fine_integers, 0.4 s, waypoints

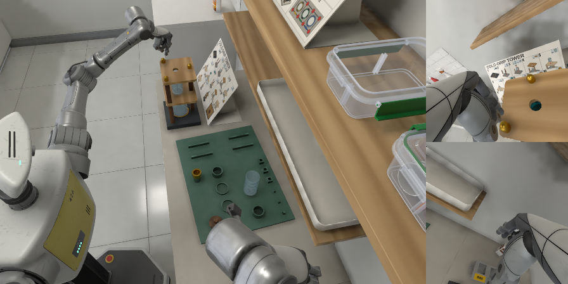R 657 -170 530, 0 0 -100, 100 0 0, 104, tips 9 -10 133, 25 112 135, 7 113 135, -11 113 131. L 301 864 372, 0 0 -100, -74 -67 0, 0, tips 22 -47 87, 19 -51 134, 7 -47 80, -10 -43 72. Base. Camera 510 -341 1200, 1 62 -78, 100 -1 0
65669,-16959,52953,-22209,-22219,37,10370,876,-995,13308,2490,11224,13492,653,11268,13535,-1138,11307,13135,30052,86386,37203,28715,-12694,-15,0,2244,-4732,8673,1902,-5077,13424,650,-4707,8022,-1042,-4346,7157,0,0,0

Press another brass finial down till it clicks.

65727,-16995,52898,-22204,-22206,43,10370,877,-993,13308,2491,11221,13493,654,11266,13535,-1140,11305,13136,37907,83691,37242,28725,-12713,-8,0,2277,-4805,8691,1835,-5177,13418,640,-4676,8065,-1052,-4316,7175,30,-67,-1
